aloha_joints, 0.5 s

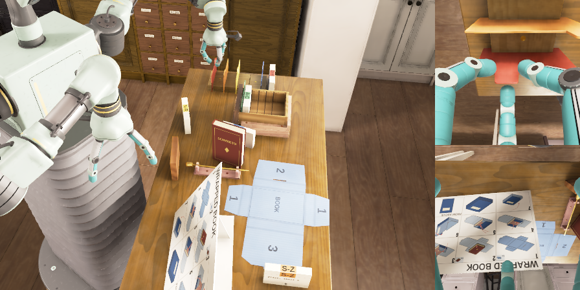R joints 104 22 -73 114 -117 131 138, 378 -59 348, 0 0 -100, 0 100 0, 142, tips 0 -82 147, 71 41 147, -71 41 147. L joints 76 123 -102 102 -109 77 -75, 96 668 100, 0 0 -100, 86 -51 0, 28, tips 0 22 146, 20 -11 146, -19 -11 146. Torso joints 370. Base. Camera 985 -456 1098, -43 55 -72, 79 61 0
[1.331, 2.144, -1.772, 1.772, -1.903, 1.352, -1.312, 0.20, 0.000, 0.022, 0.146, 0.020, -0.011, 0.146, -0.019, -0.011, 0.146, 1.814, 0.393, -1.278, 1.991, -2.033, 2.293, 2.414, 1.00, 0.000, -0.082, 0.147, 0.071, 0.041, 0.147, -0.071, 0.041, 0.147, 0.370, 0.000, 0.000, 0.000]

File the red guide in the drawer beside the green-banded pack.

[1.331, 2.143, -1.772, 1.772, -1.903, 1.353, -1.312, 0.10, 0.000, 0.014, 0.146, 0.013, -0.008, 0.146, -0.012, -0.007, 0.146, 1.815, 0.393, -1.278, 1.991, -2.033, 2.293, 2.414, 1.00, 0.000, -0.082, 0.147, 0.071, 0.041, 0.147, -0.071, 0.041, 0.147, 0.370, 0.000, 0.000, 0.000]
